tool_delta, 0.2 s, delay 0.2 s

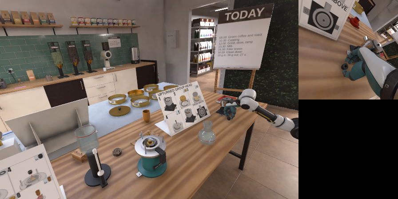R 559 548 916, 0 100 0, -23 0 97, 30, tips 15 25 124, 24 70 125, 6 69 126, -10 41 66, -21 39 60. Base. Camera 1380, -3 37 93, 100 7 0

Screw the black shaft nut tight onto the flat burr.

R500500512500500500501t500500500i500500500m500500500r500500500l500500500 B500500500
